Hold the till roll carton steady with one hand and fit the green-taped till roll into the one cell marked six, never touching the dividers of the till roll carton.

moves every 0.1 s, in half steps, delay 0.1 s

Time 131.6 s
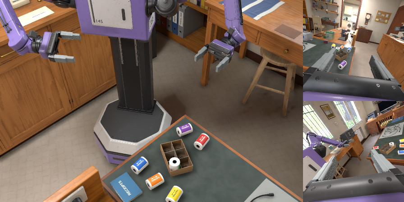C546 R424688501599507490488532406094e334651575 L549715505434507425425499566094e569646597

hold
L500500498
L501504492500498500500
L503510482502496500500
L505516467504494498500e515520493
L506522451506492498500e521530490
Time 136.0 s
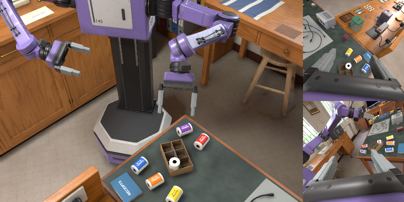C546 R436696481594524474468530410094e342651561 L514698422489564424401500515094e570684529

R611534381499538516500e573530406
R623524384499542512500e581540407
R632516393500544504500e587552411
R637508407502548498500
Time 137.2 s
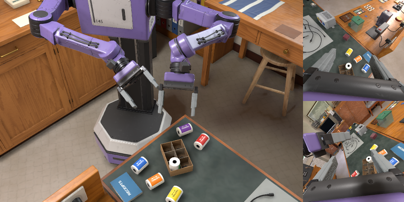C546 R492703446555532423422552466094e388681529 L514698422489564424401500515094e570684529

R524512502517522489500e540534499
R512508503511514493500
R506502502506506496500
hold
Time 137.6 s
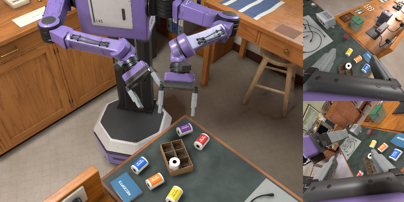C546 R496704446548536420422558479094e394685528 L514698422488564424401500515094e570684529

hold
hold
R500506502e500506500 L500504500e500502500
R500516500e500516500 L500514500e500512500
R500530500e500528500 L500528500e500524500
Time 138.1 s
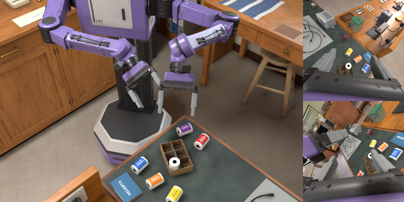C546 R496705446549535420422559479094e394686528 L514699422488564424401500515094e570685529

R500542500e500538500 L500542500e500534502
R500552500e500548500 L500554500e502544502
R500554500e500552500 L500554500e500548502
R500554500e500554500 L500554500e500552500
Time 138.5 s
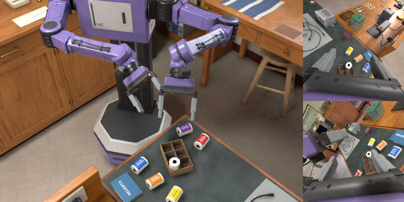C546 R496713446549536420422559479094e394694528 L514706422489564424401500515094e570692529

R500552500e500554500 L500554500e500554500
R500552500e500554500 L500554502e500554498
R500548500e500550500 L500548502e500550498
R500546500e500546500 L498544500e500544498
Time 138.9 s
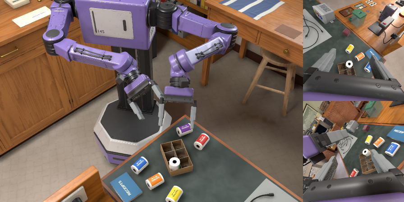C546 R496722446549535420422559479094e394703529 L515716422489564424401500515094e570701529

R498540502e500540500 L498540500e498540500
R498538502e500538500 L498536500e498538500
R498536500e498536500 L500536500e498536500
R500538500e500538500 L500540500e500538500
